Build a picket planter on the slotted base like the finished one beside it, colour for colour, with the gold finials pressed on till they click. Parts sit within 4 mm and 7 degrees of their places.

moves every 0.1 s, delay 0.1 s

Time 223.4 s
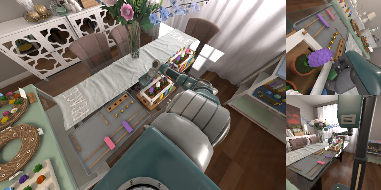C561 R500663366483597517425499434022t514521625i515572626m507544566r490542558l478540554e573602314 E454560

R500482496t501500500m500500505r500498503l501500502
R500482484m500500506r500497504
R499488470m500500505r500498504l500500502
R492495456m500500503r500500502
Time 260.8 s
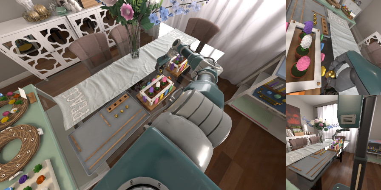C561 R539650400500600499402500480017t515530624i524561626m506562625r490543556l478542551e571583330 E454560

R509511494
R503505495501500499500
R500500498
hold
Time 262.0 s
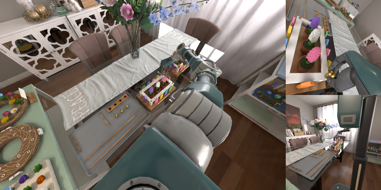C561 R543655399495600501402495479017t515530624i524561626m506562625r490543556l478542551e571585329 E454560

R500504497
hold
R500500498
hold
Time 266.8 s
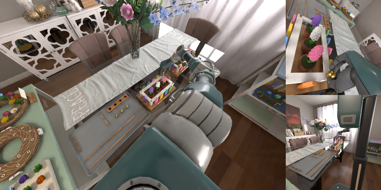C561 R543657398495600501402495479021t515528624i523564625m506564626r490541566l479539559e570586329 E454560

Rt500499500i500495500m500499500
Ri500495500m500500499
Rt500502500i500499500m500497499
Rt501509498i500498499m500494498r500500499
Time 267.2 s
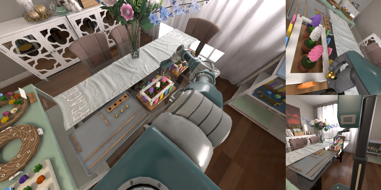C561 R543657398495600501402495479020t515527625i524560626m506563625r490541566l479539559e570586329 E454560

Rt501513497i500497498m500493498r500500497l500500497
Rl501500497
R500498498i499496499r500500497
R500496498r500500497l501501498
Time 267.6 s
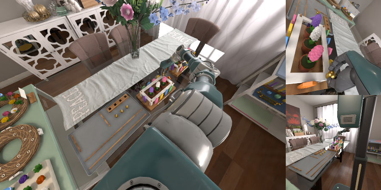C561 R543658398495600501402495479017t515529624i524561625m507562626r490541564l479539557e570586329 E454560

R500495497m499493498l500500498
R500495497t501511497r500500497l500500498
Ri499495498m499493497r500500497l500500498
Rt501512497l500501498
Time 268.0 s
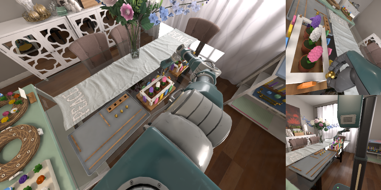C561 R543656398495600501402495479017t515529624i524560625m506561626r490540560l479539554e571585329 E454560

Rr500501497l500501498
hold
Rt501513497l500501499
R500499498t500506499i500498500m500496499
R500501498499500500500t500499500i500499500m500499500r500499501l500500501
R500502498i500501500m500501500
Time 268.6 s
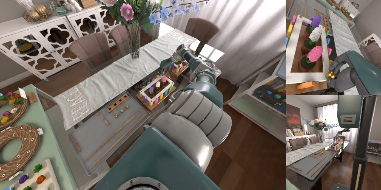C561 R543657398495600501402495479018t515529625i524561625m506562626r490541557l478541552e570586329 E454560

R499501498499500499500t500498500i500502500m500502500
R500499497499500499500t500499500i500503500m500503500
R500499497498500499500t500498500i500503500m500503500
R500494497t500495500i500507500m500507500r500500502l501499502
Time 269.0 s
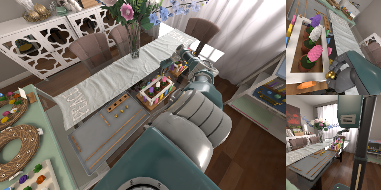C561 R543657398496600499402495479022t515527625i524563625m506564626r490540558l478540553e569586330 E454560

R499485498t500496500i500507500l501498503
R494476498m500505499r500501504l501498503
R481471497r500500504l500499503
R468473491r500500504e512488497
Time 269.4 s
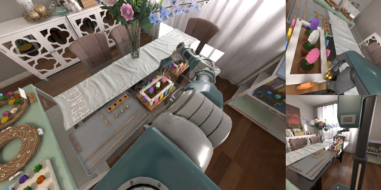C561 R541651398496600497402496479033t515523625i524570625m506571625r491541562l479538556e572583329 E454560

R456482481r500499503l500500502e514490494
R451491472500499499500
R451497466r499500502l500500501
R452501464501499500500l500501501
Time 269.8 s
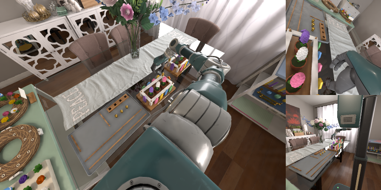C561 R523644391498600497402497478034t515522625i524570625m506571625r491540565l479538558e578579327 E454560

R453505463
R454507462l500501501
R455509461500500500500e498507498
R456510461501499500500
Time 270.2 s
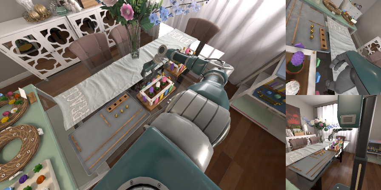C561 R504647376498600498403497478034t515522625i524570625m506571625r490540566l478539559e579581325 E454560

R457512461501499500500
R459514459
R460515459500500500500
R461516458500499500500
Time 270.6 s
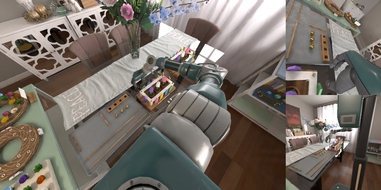C561 R488652362498600499403498477034t515522625i524570625m506571625r490540566l478539559e576586325 E454560

R462517458501499499500
R465518459
R470519461
R477519465500499500500
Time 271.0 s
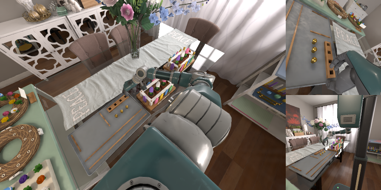C561 R471660343500600500403500476034t515522625i524570625m506571625r490540566l478539559e568599322 E454560

R483518469
R490517474
R497516479
R501511486
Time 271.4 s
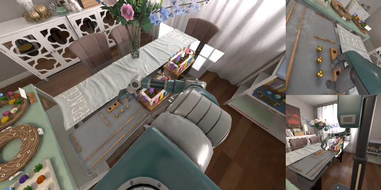C561 R465668332500600499403500475034t515522625i524570625m506571625r490540566l478539559e565605319 E454560

R502505493
hold
R500500499
hold
hold
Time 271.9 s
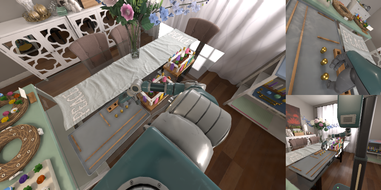C561 R465670329500600499403500475034t515522625i524570625m506571625r490540566l478539559e565606318 E454560

hold
R500500499
hold
R500500499
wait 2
R500510499
R500520499501500500500
R500522498
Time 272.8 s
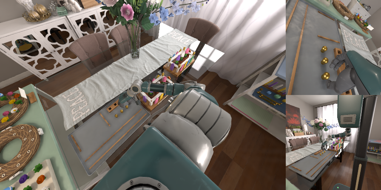C561 R465674330500600500403500475034t515522625i524570625m506571625r490540566l478539559e564607317 E454560

R501516498
R501509498
hold
hold
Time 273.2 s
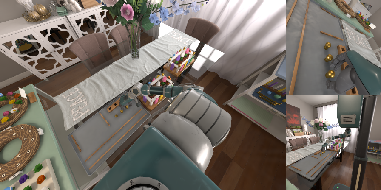C561 R465679329500600500403500475034t515522625i524570625m506571625r490540566l478539559e564609316 E454560

hold
Rt500506500i500495500m500496500
hold
Rt500506500i500495500m500496500
Rt500505500i500494500m500496500
Rt500505500i500495500m500496500
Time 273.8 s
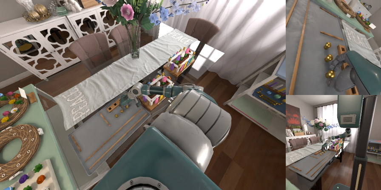C561 R465679329500600500403500475024t515528625i524566625m506567625r490540566l478539559e564609316 E454560

Rt500505500i500494500m500496500
Rt500500499i500500499m500495500
Rt500504499i499497499m501500500
Rt501510498i499495499m500498499r500500499l501500499
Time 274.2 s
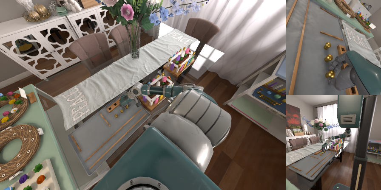C561 R465679329500600500403500475019t515529625i524563626m506563626r490540566l478539559e564609316 E454560

Rt502515496i499493498m500497498r500500497l501500497
R500493499t501513496i499493498
R500480500t501511497r500500497
R500466504t501511497m500495498r500500497l501501498
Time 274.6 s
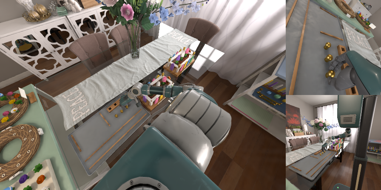C561 R465677330500600500403500475017t515531624i524563626m506564625r490540564l479539557e564607317 E454560

R502456510l501501498
R508451517r500500497l500500498
R517451522t502512497i498492498r500500497l500500498
R525454524t502513497l500500498
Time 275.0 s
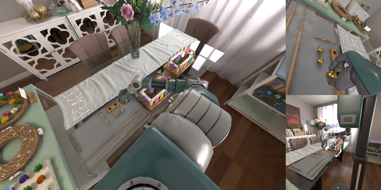C561 R468659335500600500403500475017t515531624i524562626m506564625r490540561l479540555e570597323 E454560

R532459525500501500500t502514496m500494498r500501497l500501498
R537464526t502515495i499491497l500501498
R541468526r500501498e527444504
R540474524499501499500r500501498l500501499e522450500
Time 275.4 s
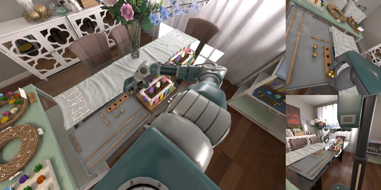C561 R482642346499600500403499476016t515532624i524562626m507564625r490541558l478541552e581575326 E454560

R534480520m499493497e518474492
R530484517e516504482
R535485518r500502499e516522474
R544485522e515523473
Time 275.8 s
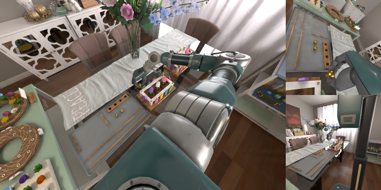C561 R496634355500600500403500477016t515532624i525562626m506563625r490541556l478542551e588572320 E454560

R550486524e513517476
R552489525500501500500e510512480
R553492524e508507484
R553496523500501499500
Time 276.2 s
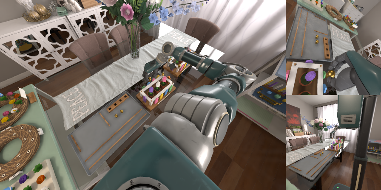C561 R513629364499600500403499477016t515532624i525562626m506563625r490543556l478542551e591577313 E454560

R553500521
R554505520
R554511518
R552517516500501499500e500499500
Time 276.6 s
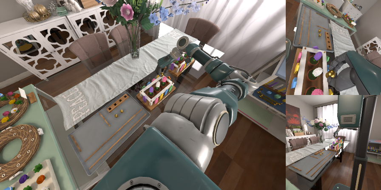C561 R539630374499600500402499478016t515531624i525562626m506563625r490543556l478542551e593580308 E454560

R547524511
R539530506
R529533501
R520532497
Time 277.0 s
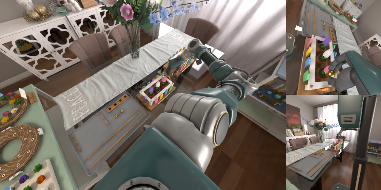C561 R557641379500600499402500479016t515531624i525562626m506563625r490543556l478542551e592581308 E454560

R512528495501501499500
R506524495
R502517496
hold
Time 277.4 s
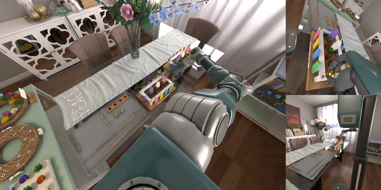C561 R562652377500600500402500480016t515532624i525562626m506563625r490543556l478542551e591585307 E454560

hold
hold
hold
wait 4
R500500498500500501500
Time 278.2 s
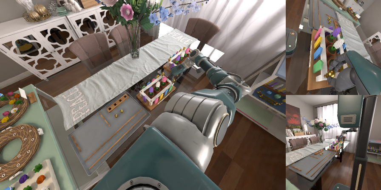C561 R562653377501600500402501480016t515532624i525562626m506563625r490543556l478542551e591585307 E454560

R501502497500500502500
R501504497500500502500
R501504498
R500505499
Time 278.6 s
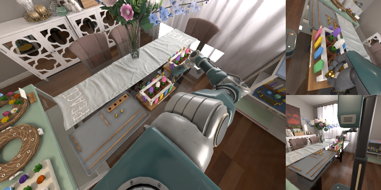C561 R562655377498600500402498480016t515532624i525562626m506563625r490543556l478542551e590586307 E454560

R499505498e498499504
R499503498
hold
hold
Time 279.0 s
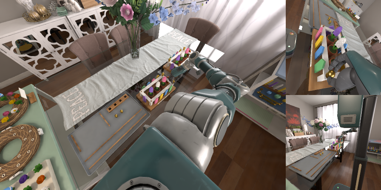C561 R562656377498600500402498480016t515532624i525562626m506563625r490543556l478542551e590586308 E454560

R500500499t502511497i498493498m500496498
R499501499t501504499i499498499m500498499
R499500499t500499500i500501500m500501500
R499496499t500499500i500501500m500501500
R501491499t500498500i500502500m500502500
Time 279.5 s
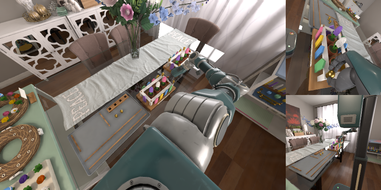C561 R562656377498600500402498480020t515530625i524563626m506564625r490543556l478542551e590586308 E454560

R503487499t500498500i500502500m500503500
R508487500t500495500i500506500m500505500r500499501l500499501
R511491501t500496500i500505500r500499502l500500503
R510497501m500502501r500498506l500499504
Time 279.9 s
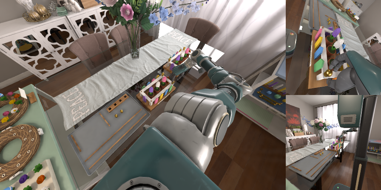C561 R565652378498600500402498480028t515526625i524568626m506569625r490542557l478541552e591584308 E454560

R507502501i499501500r500499504l501497504
R503507500r500497504l501498505
R500510499i500499500r500498504
R499512498
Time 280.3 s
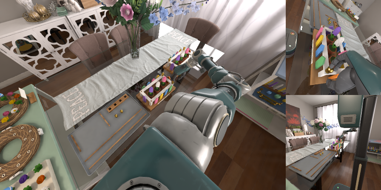C561 R567653379498600500402498480029t515525625i524568625m506568625r490539562l478539558e590585309 E454560

R501515498m501500500l500500502
R501515498m501501500r500501501
R502513498i500503501m501503501r500501501
R502508498r500501501
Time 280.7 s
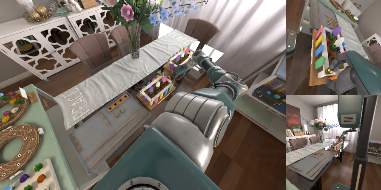C560 R567654380496600500402496480027t515525625i524566624m506566624r490540565l478539560e590585312 E454560

R501502498i499504502r500501501
R500497498i499504502m500504502
R498494497m500503501
R492494496
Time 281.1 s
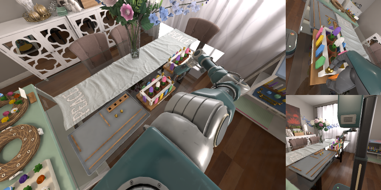C561 R567653378498600500402498480031t515525625i523570626m506571626r490540566l478539560e590584308 E454560

R485497494i500499499m500499499
R486504494m500498499e500501500
R491510496
R496512498
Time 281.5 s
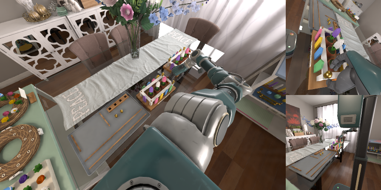C561 R563654377499600500402499480030t515525625i523569625m506569625r490541566l478539560e591585308 E454560

R498511499
R499506499
hold
hold
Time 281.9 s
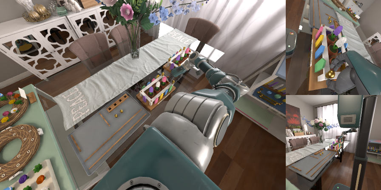C561 R562657377498600500402498480030t515525625i523569625m506569625r490541566l478539560e590586308 E454560

Rt500503500i501498500m500497500
Rt500505500i501495500m500495500
Rt500505500
Rt500505500i500495500m500495500
Rt500505500i500495500m500495500
Rt501500500i500495500m499500500
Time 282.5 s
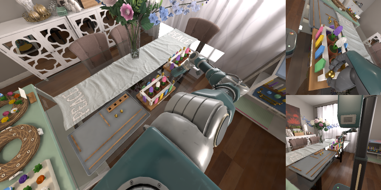C561 R562657377498600500402498480020t515530625i524564625m506564626r490541566l478539560e590586308 E454560

Rt500502500i500499500m500499500
Rt501507498i499498499m500497499l501500499
Rt501513496i499496498m500494498r500500497l501500497
Rt501511497
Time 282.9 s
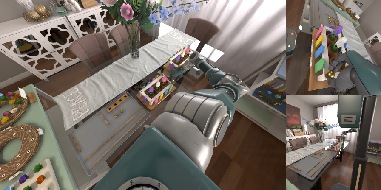C561 R562657377498600500402498480018t515531625i524563625m506564626r490541565l479539559e590586308 E454560

hold
R499498498i499495499m500494498r500500497l501500497
R499496498
Rt500510497r500500497
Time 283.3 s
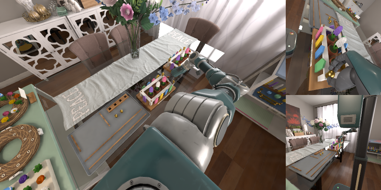C561 R562657377498600500402498480017t515531624i524562625m506563626r491540561l479539555e590586308 E454560

R500497499t500511497r500500497l500500498
Rl500500498
Ri499495498r499501497
Ri499494498m500493497l500501498
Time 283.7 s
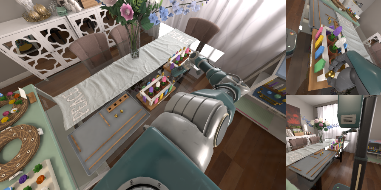C561 R562656377498600500402498480017t515531624i524562625m506563626r490541557l479539552e590586308 E454560

Rt501512497
Rt501509498i499496499m500495498
R499500498t500503500i500499500m500498500l500499501
R499502499499500500500t500499500i500501500m500501500r500500501
Rt500499500i500501500m500502500
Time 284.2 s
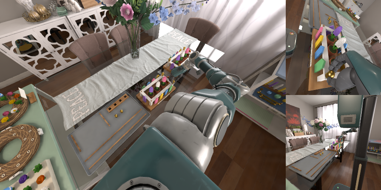C561 R562657377498600499402498480019t515530625i524563626m507564626r490541557l478539552e590586308 E454560

R499500499498500500500t500498500i500502500m500502500
Rt500498500i500503500m500503500
R500498499499500499500t500495500i500506500m500505500r500500501l501500501
R500490499499500499500t500494500i500506500m500505500r500500503l500500503
